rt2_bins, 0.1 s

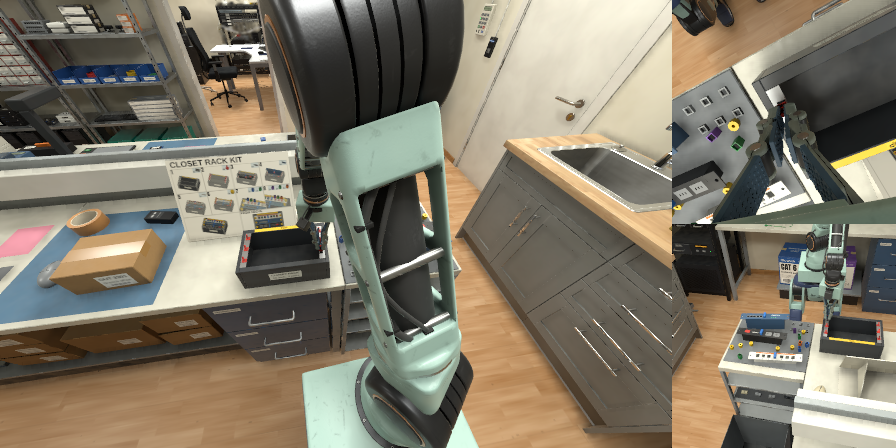R 430 76 138, 1 -1 -100, 26 96 -1, 4. Base. Camera -2 119 675, 67 -14 -72, -21 -98 0

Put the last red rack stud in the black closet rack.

0 128 128 128 128 128 128 255 128 128 128
